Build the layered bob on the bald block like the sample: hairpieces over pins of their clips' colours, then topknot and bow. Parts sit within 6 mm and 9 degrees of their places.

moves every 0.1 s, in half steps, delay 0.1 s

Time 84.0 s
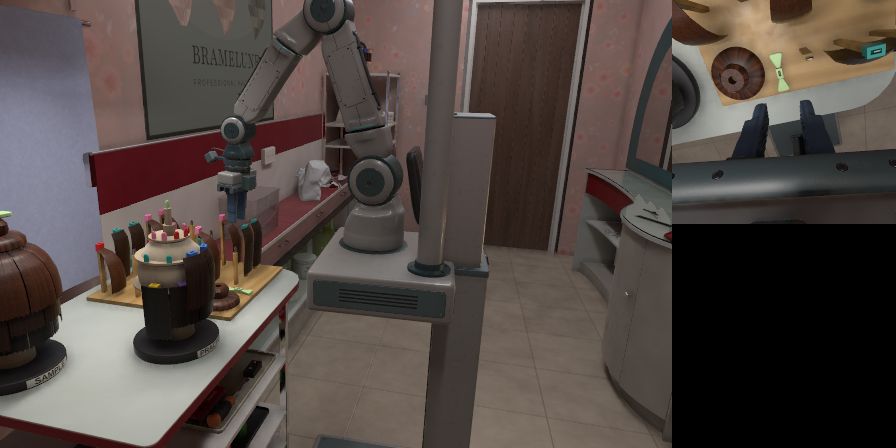C515 R436584570493600502538501593029e493459550

R501520603501484501500
R502516584501486501500
R500512558501490501500
R499506528
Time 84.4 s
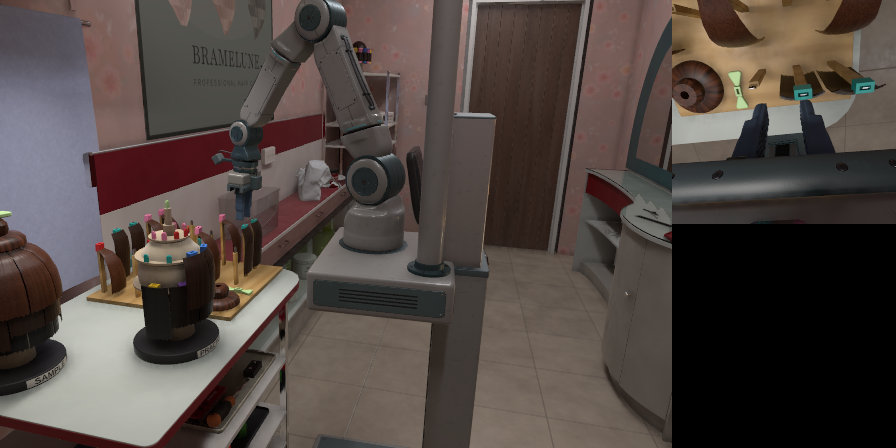C515 R437587588492600501529501596029e490462557

hold
hold
hold
hold
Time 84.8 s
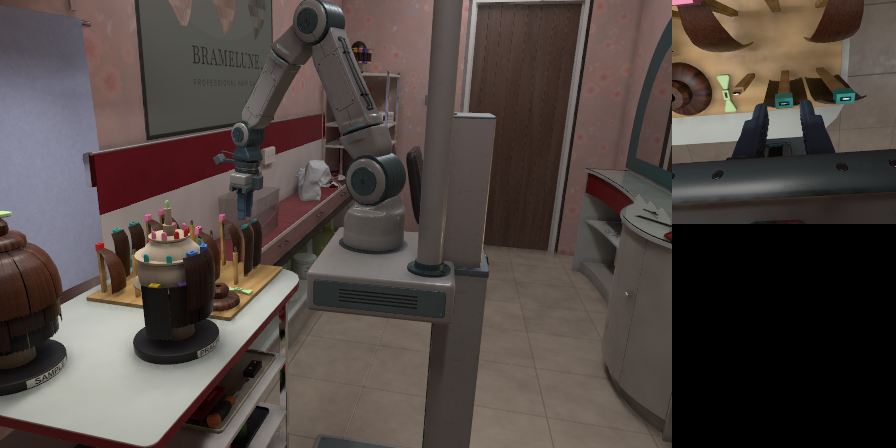C515 R437588592492600502527500596029e489463559

R500518500
R500534500
R500536500
R500524500
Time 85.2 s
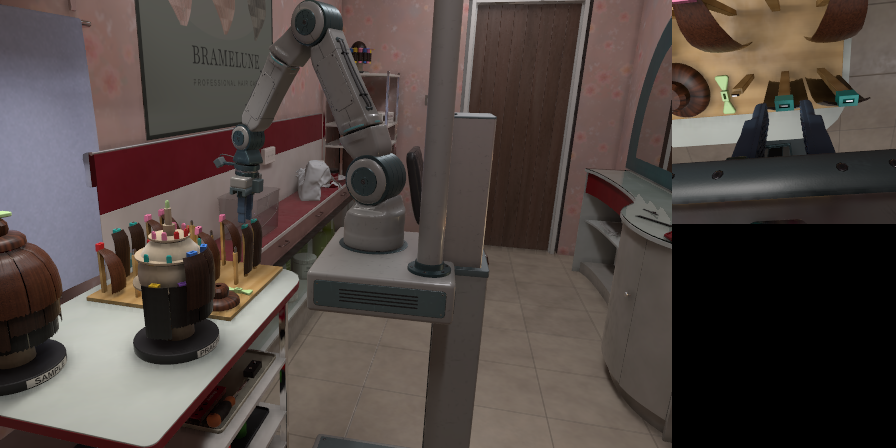C515 R437591592492600502527500596029e487464561

hold
R500504500
hold
R500500500500500500484
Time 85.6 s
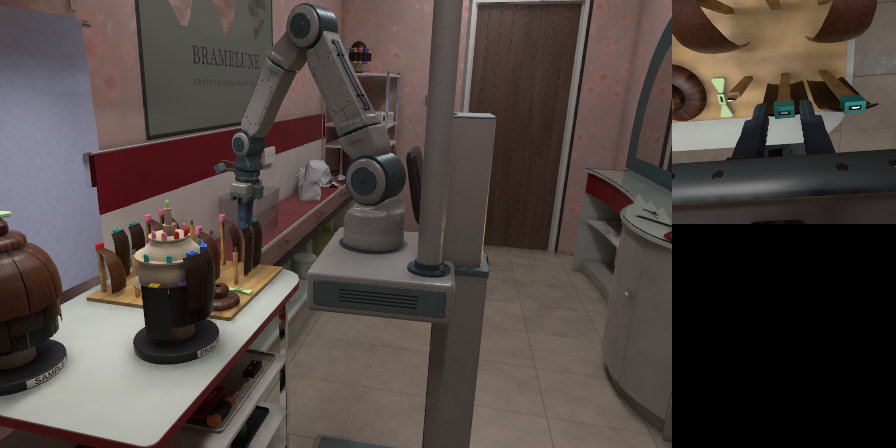C515 R437595592492600502527500596029e485465562

hold
hold
hold
R500500500500500500493
R500500500500500500504
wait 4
R503480500
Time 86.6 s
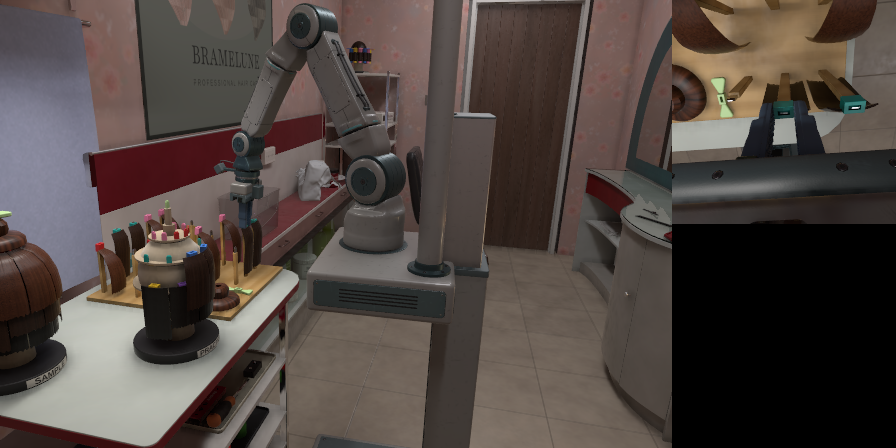C515 R437595592492600502527500596018e485465562

R503456500
R506424500
R506402500
R504388499
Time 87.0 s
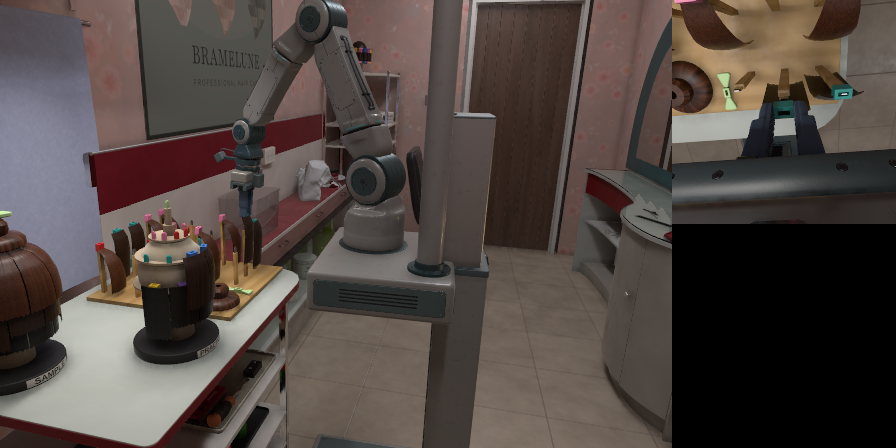C515 R437584592492600502527500596018e490462558

R501386499
R500386500
R499392496500498500500
R498424466501486499500
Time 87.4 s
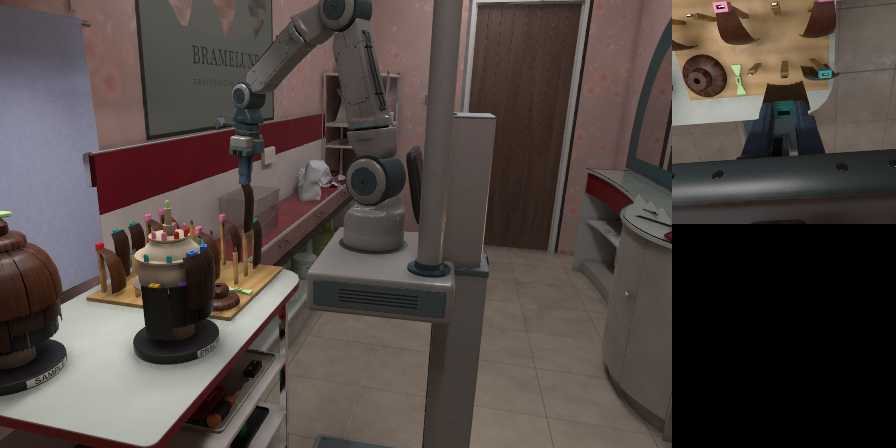C515 R438558591492600502526500596018e506455548

R496462432500472497500
R494500406500464497500
R493520402500460497500
R494532401500460497500
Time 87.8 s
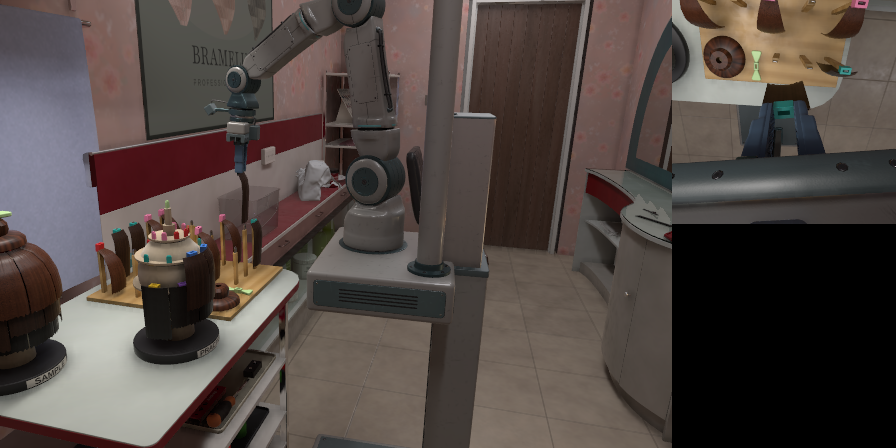C515 R436555575493600501504499600018e511454543

R494534401500460497500
R494534401500460497500
R496534399500460497500
R494534401500460497500
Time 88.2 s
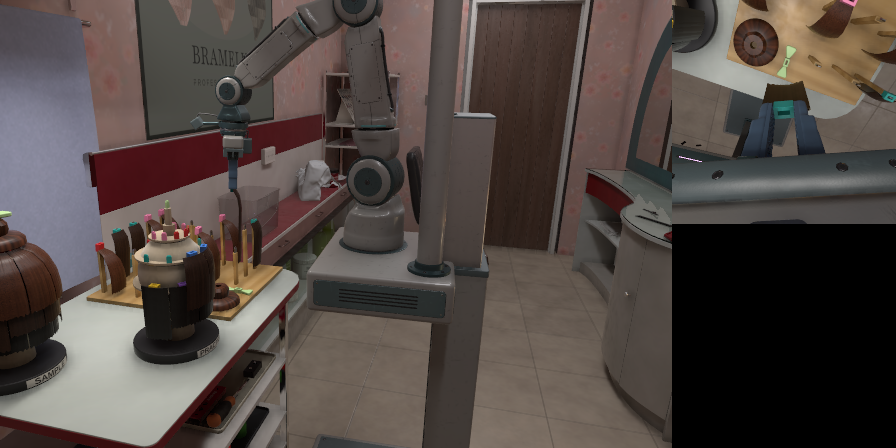C515 R435561557495600500479499598018e510454541

R494532401500460497500
R494532401500460497500
R494532401500460497500
R494532401500460497500
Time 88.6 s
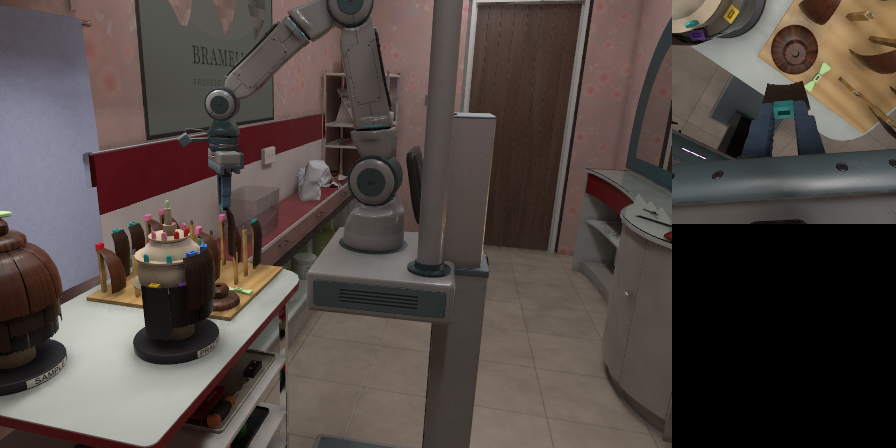C515 R433568536497600500452499588018e505455539

R494528406501460499500
R496522424500468500500
R497514448500478500500
R499508473
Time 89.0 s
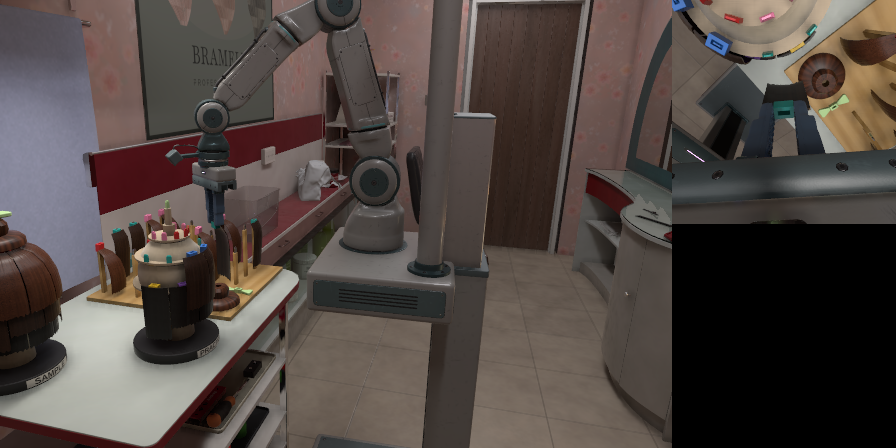C515 R432573519498600500432499573018e498457537

R499502490500496500500
hold
hold
R483500485
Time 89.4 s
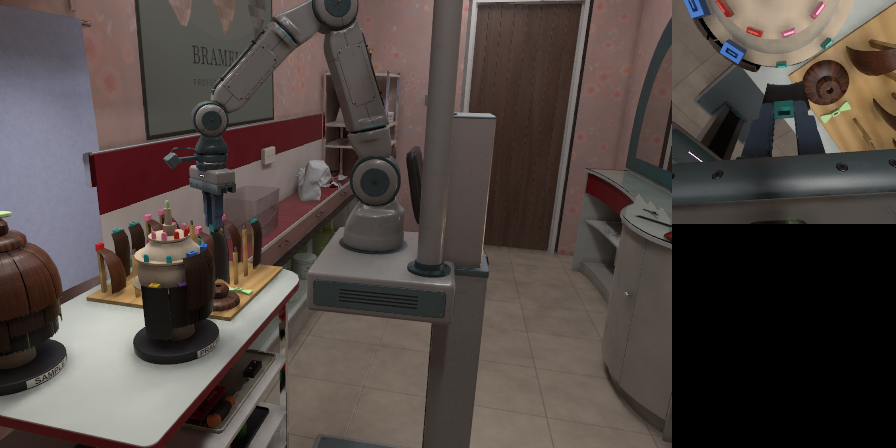C515 R432574517499600500430499571018e496457537

R468502469499500499500
R466504467
R474506475
R486504485
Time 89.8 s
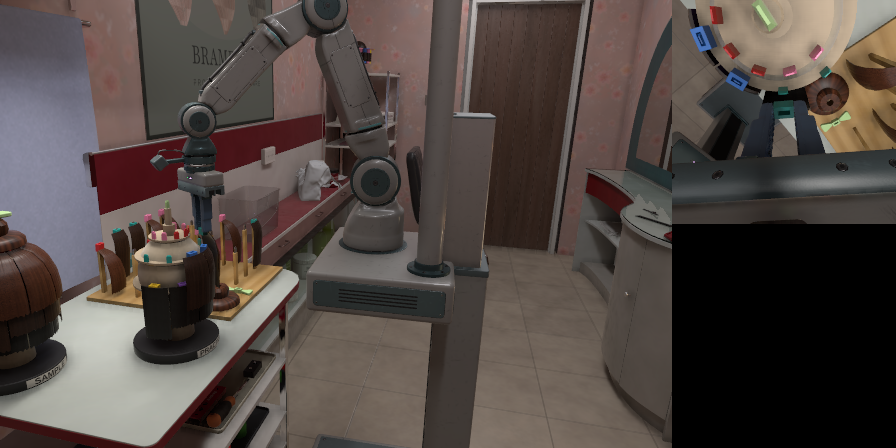C515 R426574511500600500430500571018e489459536

R493508493
R496510498
R499512501
R501514501
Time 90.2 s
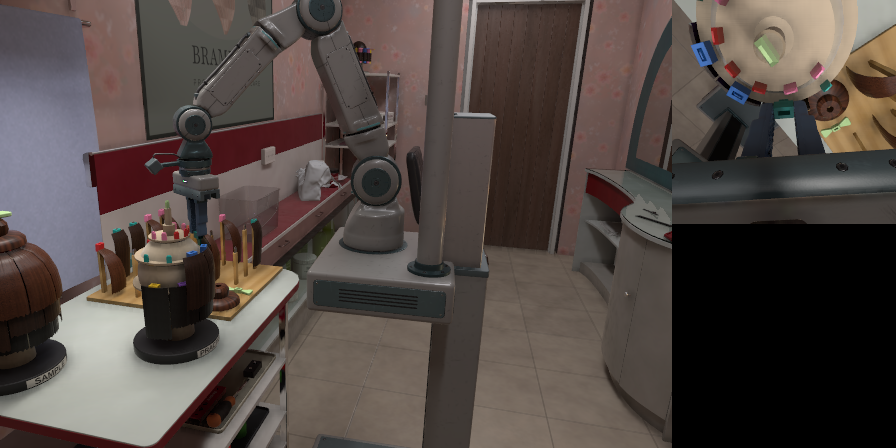C515 R425576510499600500430500571018e487460536

R501516499
R500518500
R500516500
R500510500
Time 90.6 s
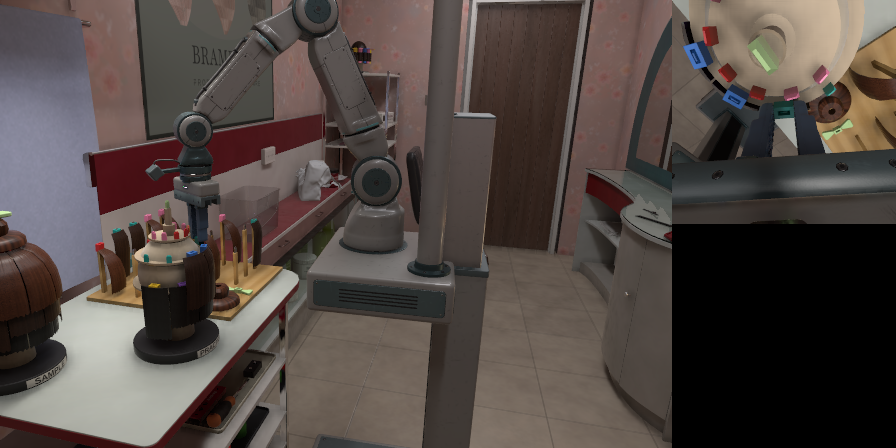C515 R425579510499600500430500571018e485461536

hold
hold
R500502500500500500510
R500502500500500500507
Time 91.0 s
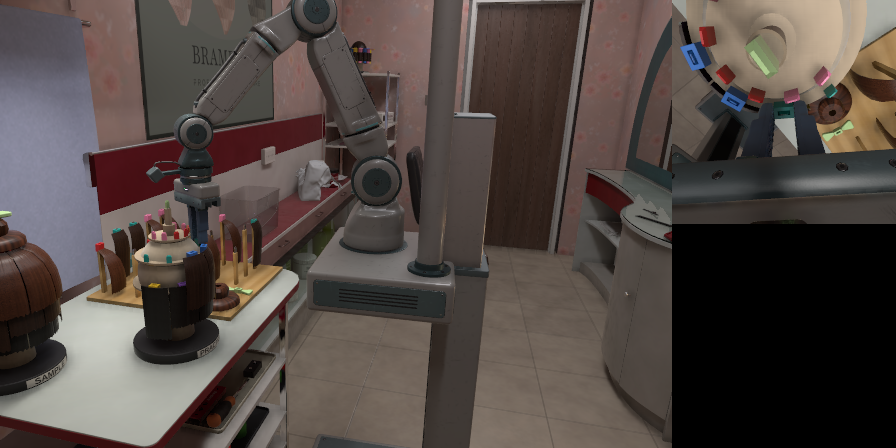C515 R425580510499600500430500571028e485461536

hold
hold
hold
hold
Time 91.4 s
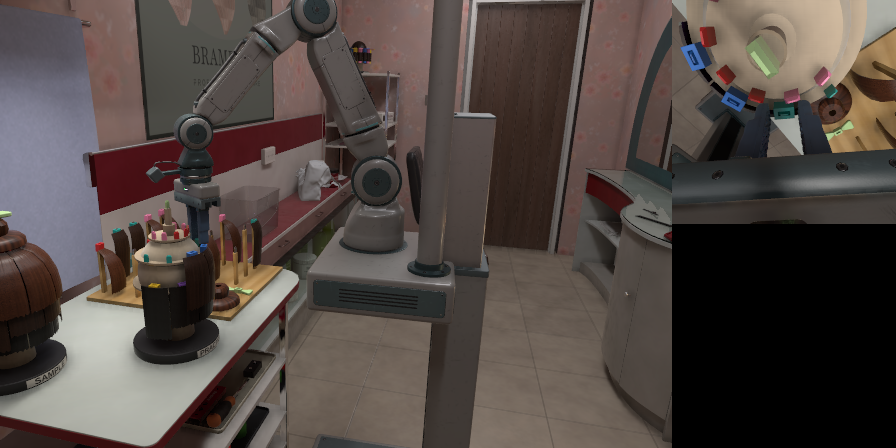C515 R425580510499600500430500571026e485461536

R510480510
R518462525500502500503
R521466557500512500500
R517488588500524500500
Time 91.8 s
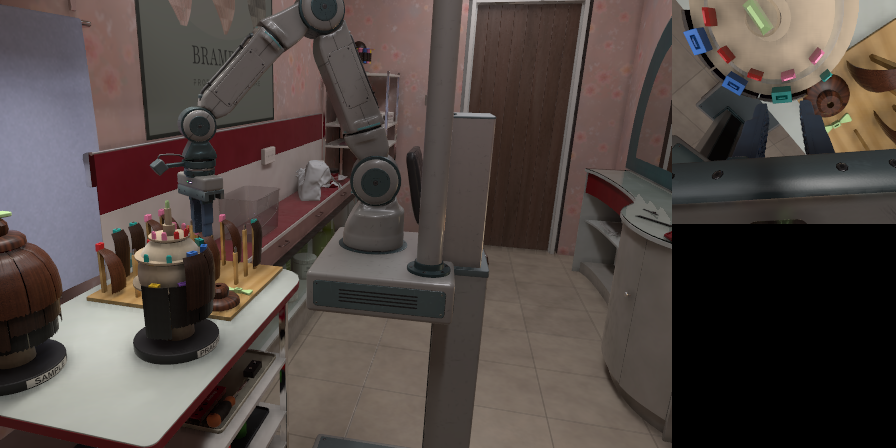C515 R427575513499600500431500572029e489460536

R514506608499532501500
R514514611499536501500
R515516609499536501500
R513518609499536501500
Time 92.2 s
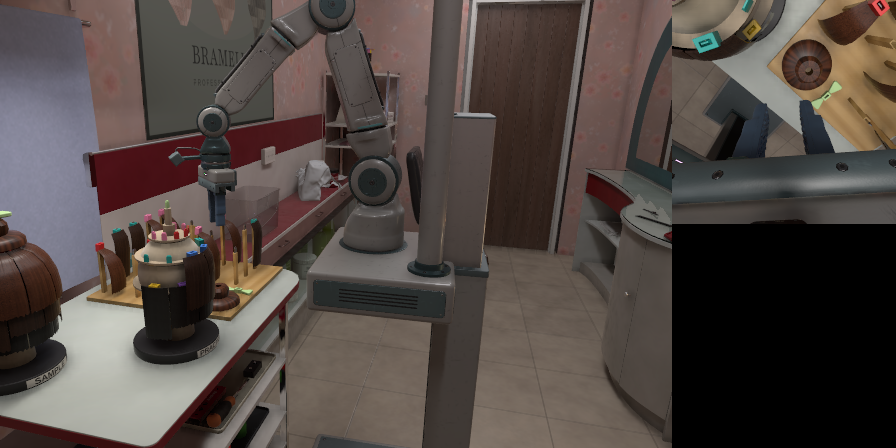C515 R431576535498600499449500586029e495457540

R511518611500536503500
R514518611500536503500
R513518609500534503500
R513518609500536503500
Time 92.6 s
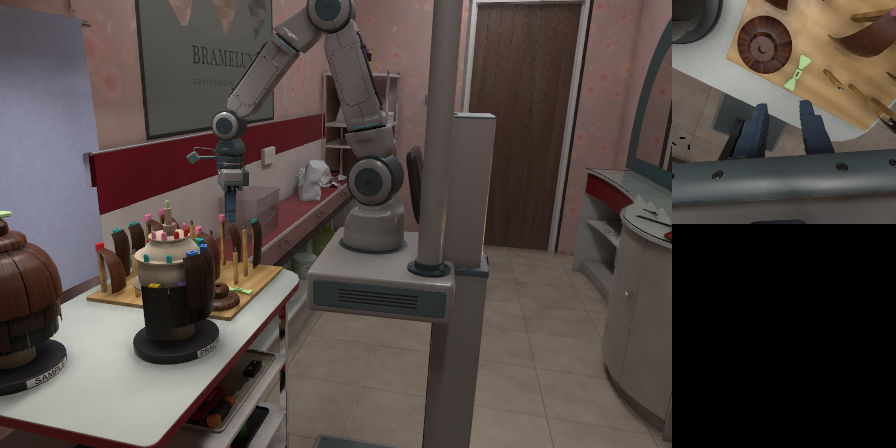C515 R434581560496600499475500597029e496458547

R511518611501536501500
R513516609501536501500
R513518609500534503500
R513518609500534503500
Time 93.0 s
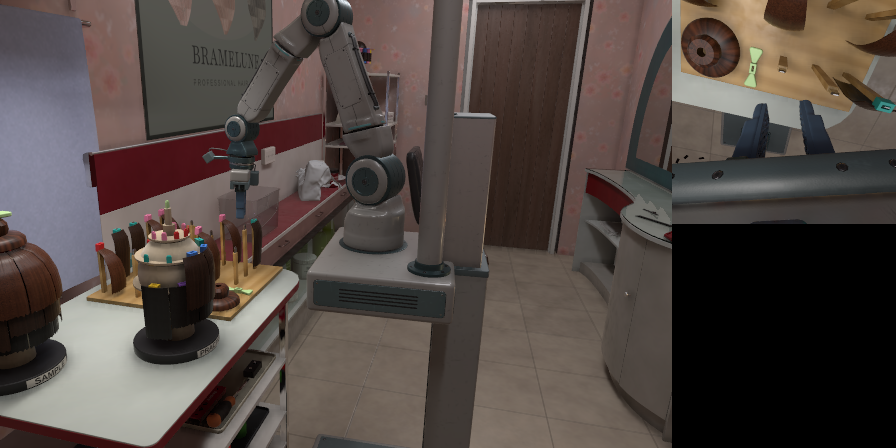C515 R437584580495600500497500600029e493459553

R511518611500536503500
R513516606501534501500e487518551
R510514587501528501500
R507510560501520501500
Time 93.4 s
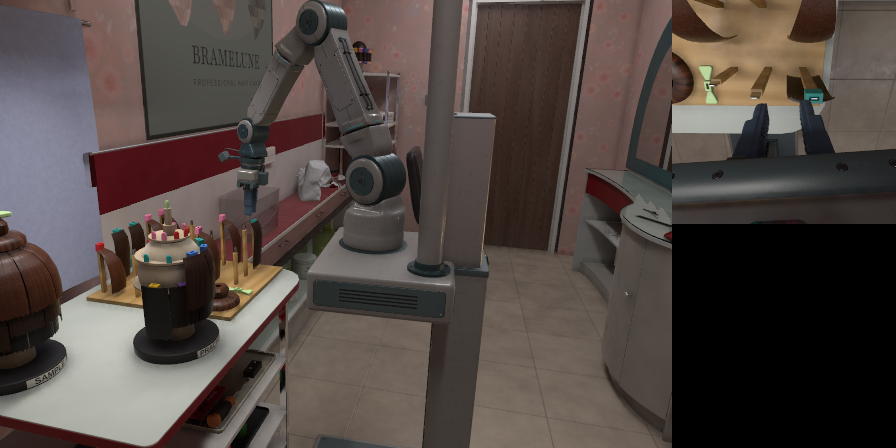C515 R440588603493600501523500597029e490464565

R503504530
hold
hold
hold
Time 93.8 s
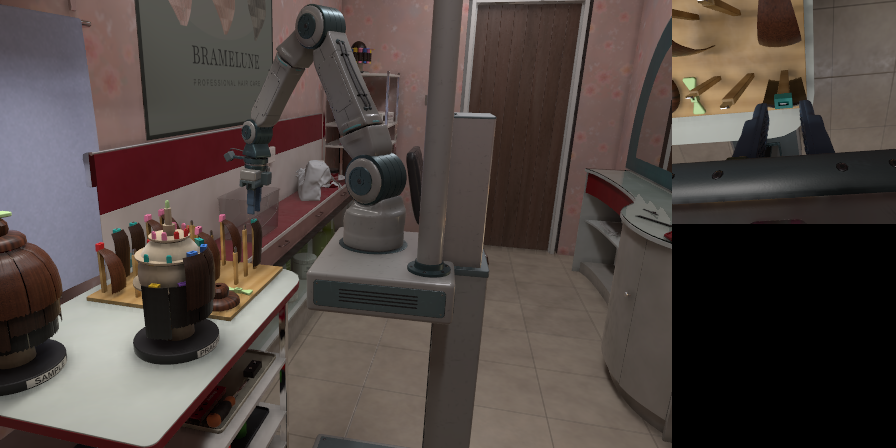C515 R441588607493600502527500596029e490464567

hold
hold
R500518500
R501536499500500503500
R501536499
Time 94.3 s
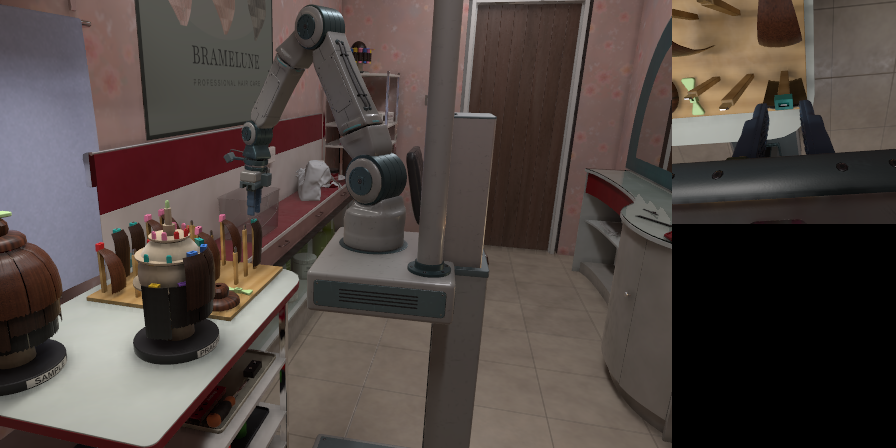C515 R441592607492600502526500596029e488466568

R501522499
R501510499
hold
hold
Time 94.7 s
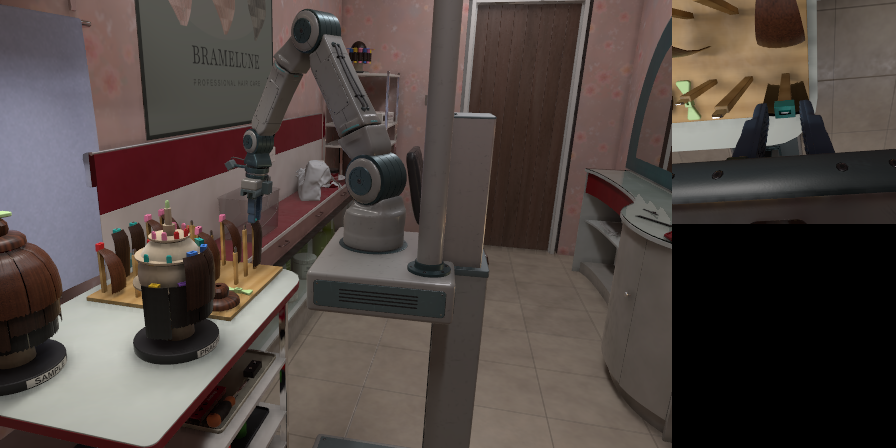C515 R441595607491600502527500596029e487467570

R499500501500500500484
hold
hold
R500500500
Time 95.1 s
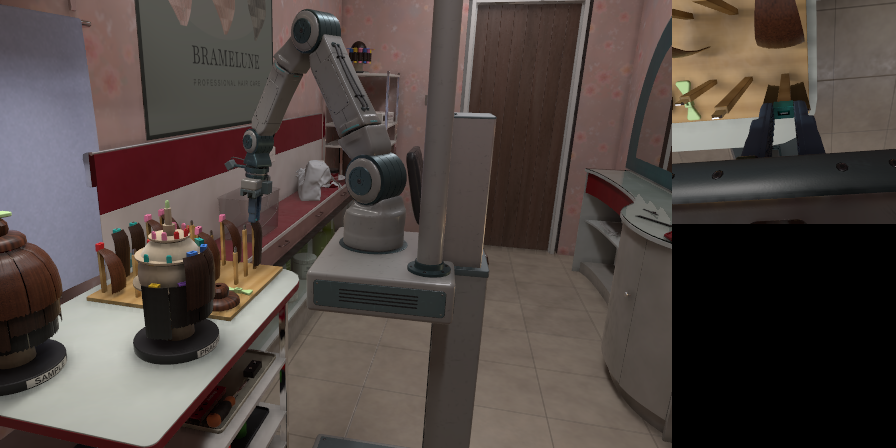C515 R441595607492600502527500596018e487467570

hold
R500500500500500500493
R500500500500500500504
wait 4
R503480500
R504456499
R507422499
R504400499
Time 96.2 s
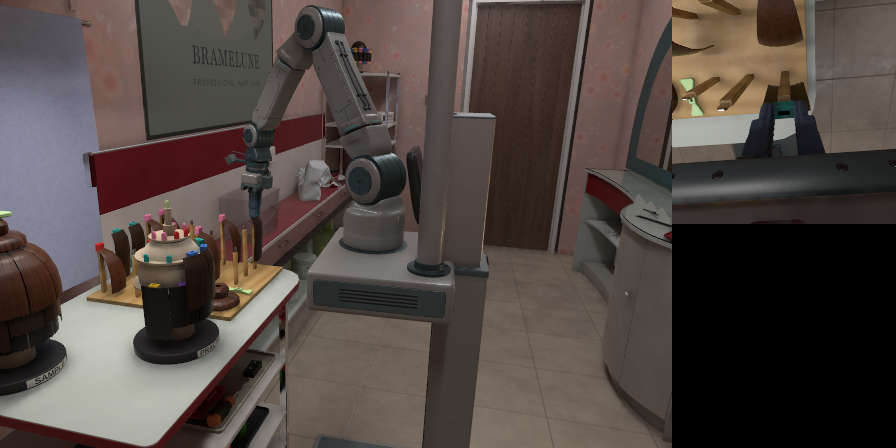C515 R442586607491600502527500596018e491463566

R503386500
R501386499501500499500
R502386496
R500394486
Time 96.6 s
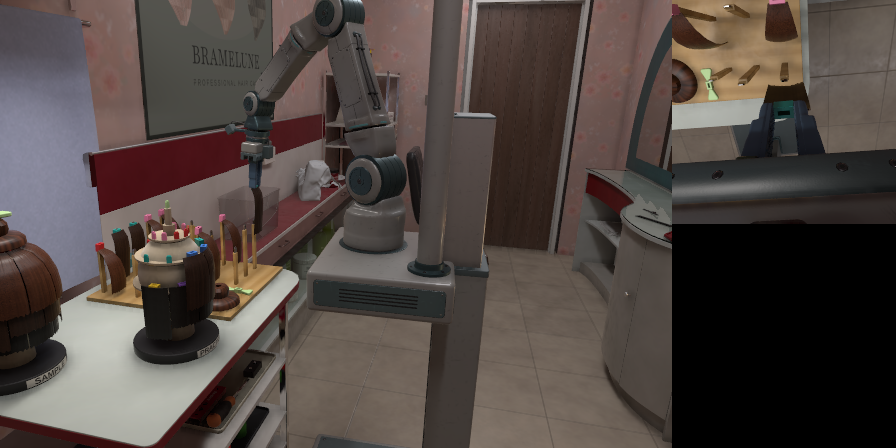C515 R442566607491600503527500596018e500458558

R500430450499500499500
R501474414
R500506390
R502516385499500499500
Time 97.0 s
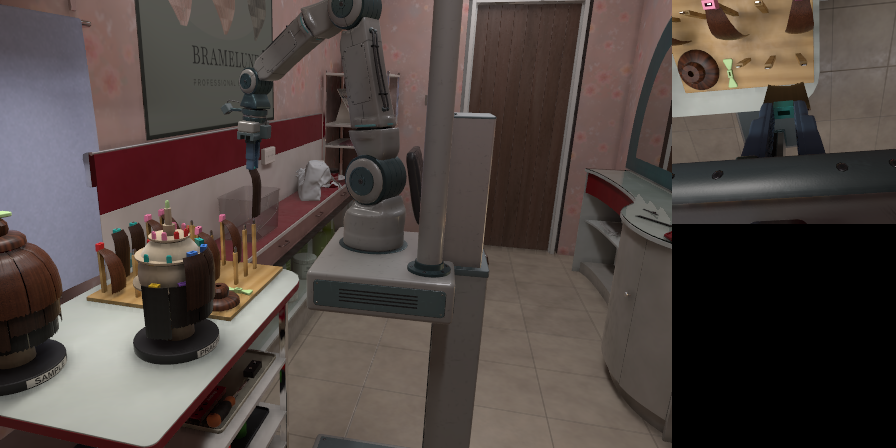C515 R442554595492600502527500596018e509455548

R503520387
R503522387500500497500
R503520387500500497500
R500520387
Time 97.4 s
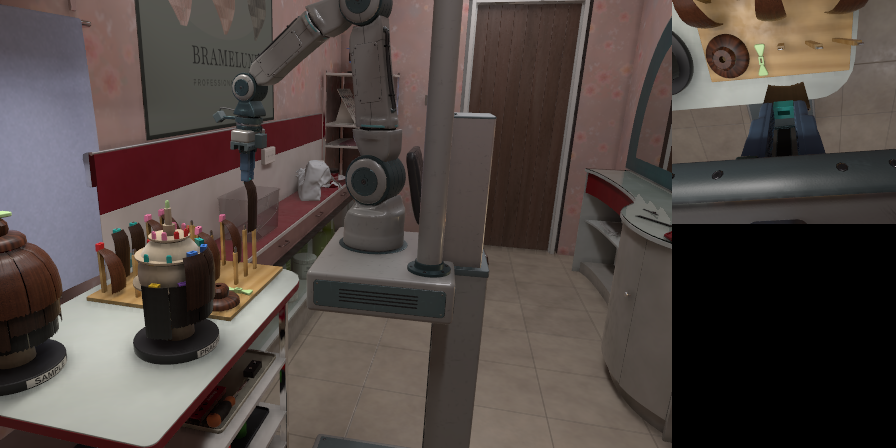C515 R442558571493600503527499596018e514454541

R502520388497504497500
R503520387497510497500
R503518387499520499500
R502516385499530499500
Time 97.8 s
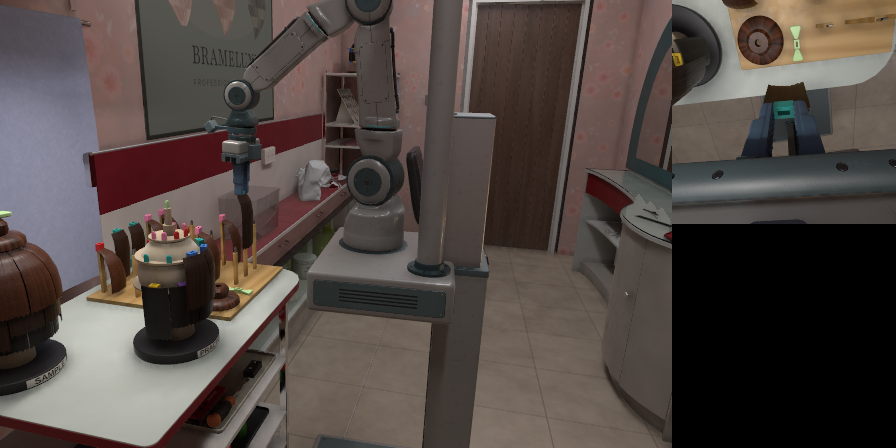C515 R442563545495600502534500594018e516454537

R500516387497536500500
R500514387497538500500
R502514388497538500500
R502514385499538499500
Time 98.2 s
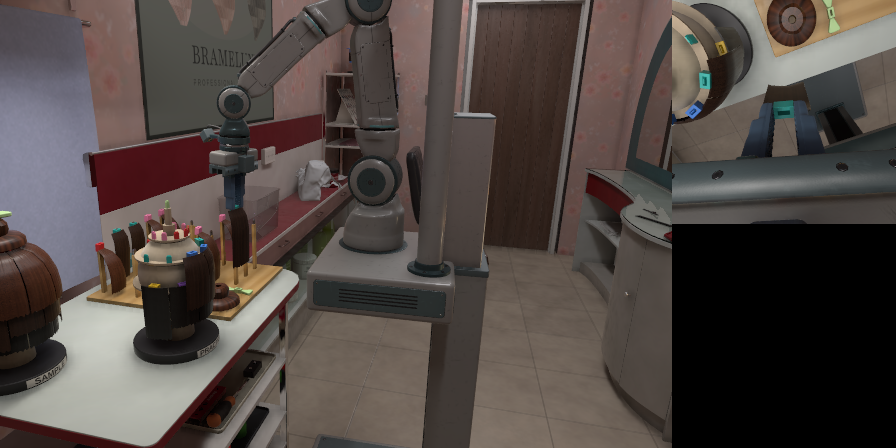C515 R442565525496600502554500584018e514454536

R500514387499538499500
R499514385497538500500
R495514387497538500500
R485514388497538500500
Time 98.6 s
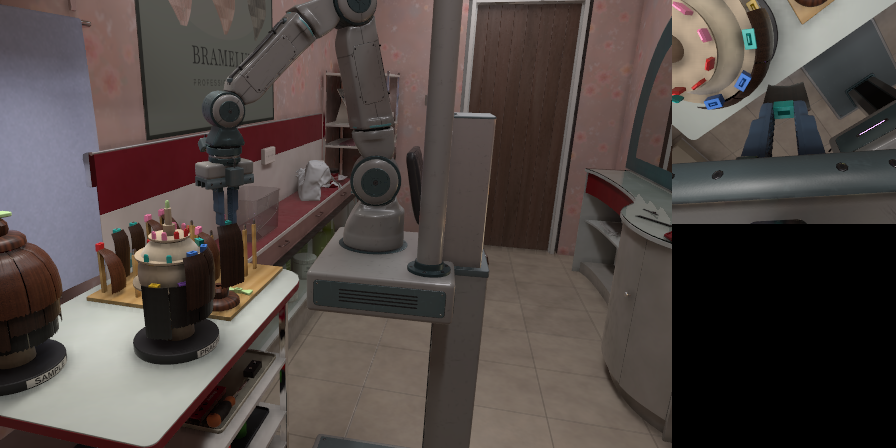C515 R441568501497600502574501567018e505455534

R468514393497540500500
R452514400497540500500
R433514415497540500500
R418514434497538500500e416542469
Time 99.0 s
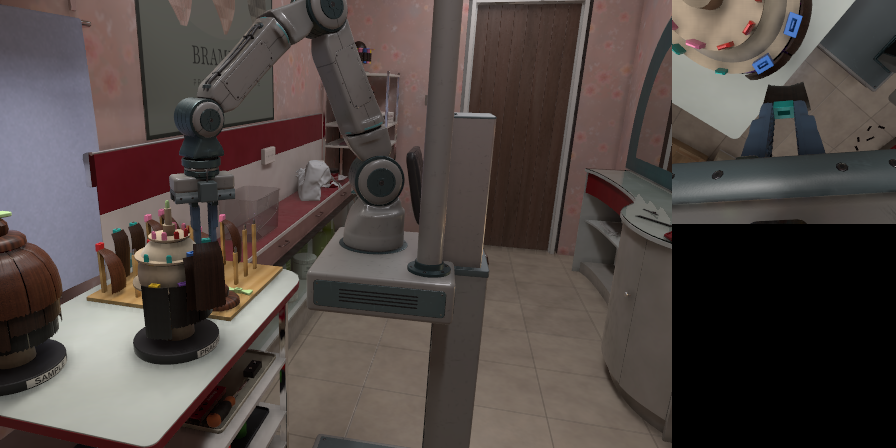C515 R433571480499600501589500545018e489460528

R426512460497532500500
R443508480497524500500
R471502492
R490500498499504501500
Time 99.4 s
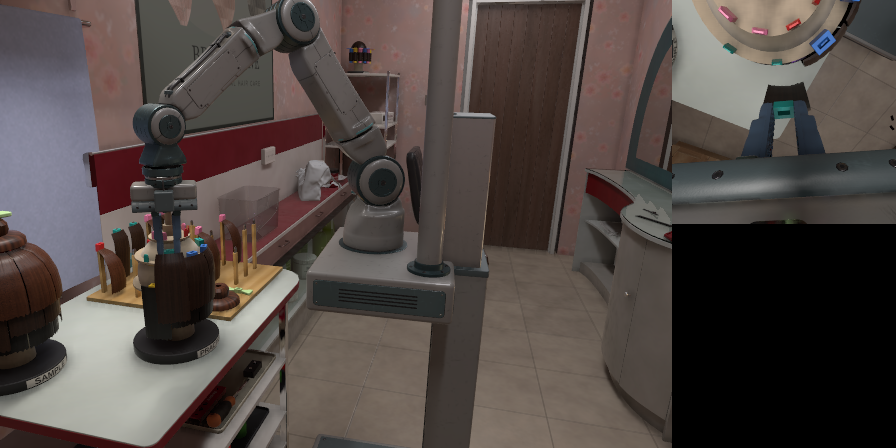C515 R419574472499600500597500525018e474468523

hold
hold
hold
hold
R494500522
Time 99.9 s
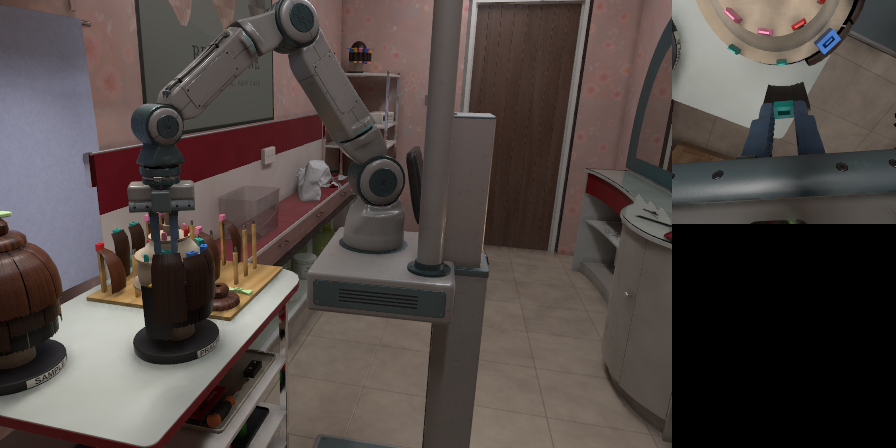C515 R419574472499600500597501525018e475468523

R487500545501502499500
R486502549
R490504537
R497506520
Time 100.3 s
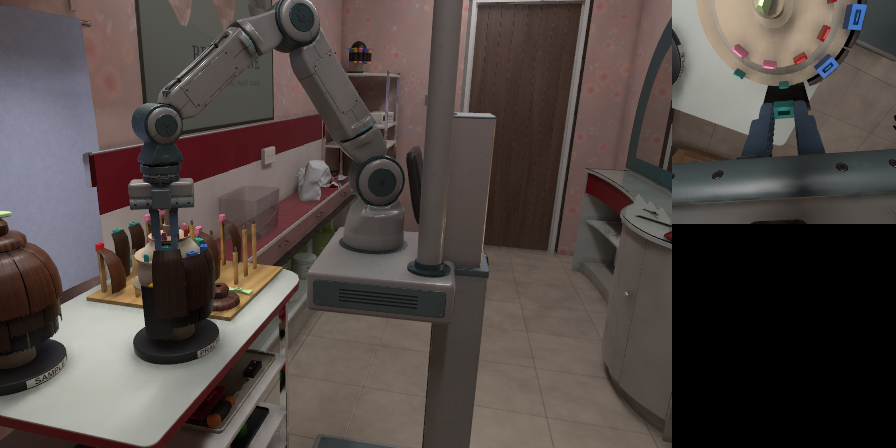C515 R417574479499600500597500524018e475467525

R498508510
R500510503
R500514500
R500516500
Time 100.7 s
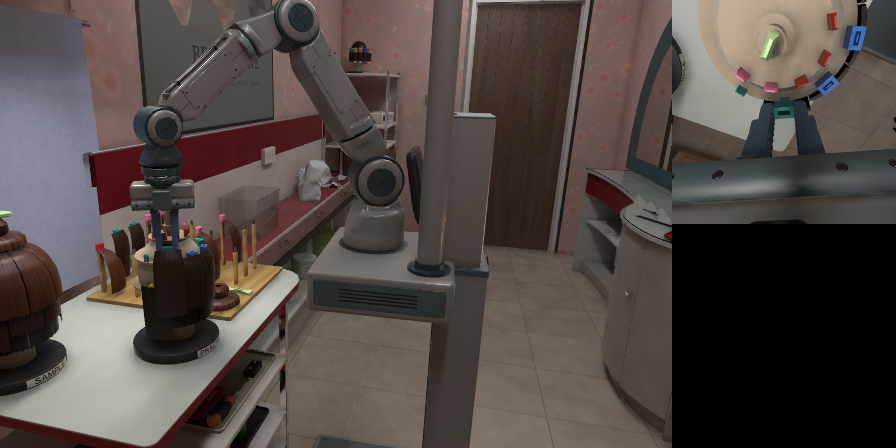C515 R417575482500600500597500524018e475467526

R500516500
R500516500
R500516500
hold
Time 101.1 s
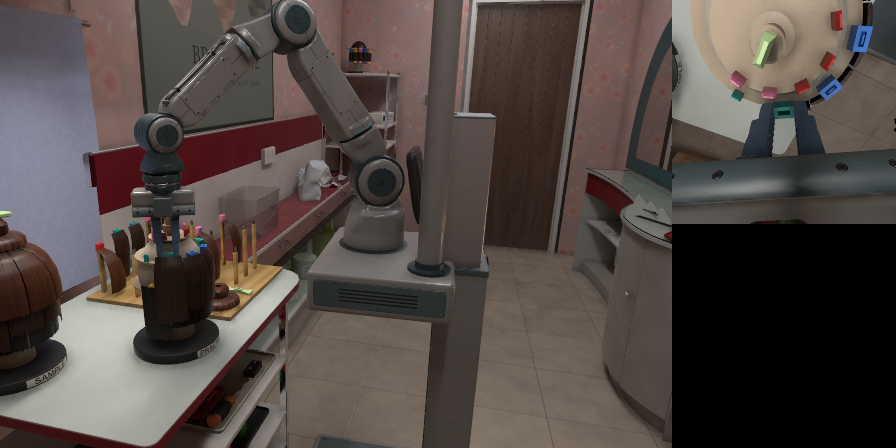C515 R417579482499600501597500524018e473468526

hold
hold
R500500500500500500510
R500500500500500500507
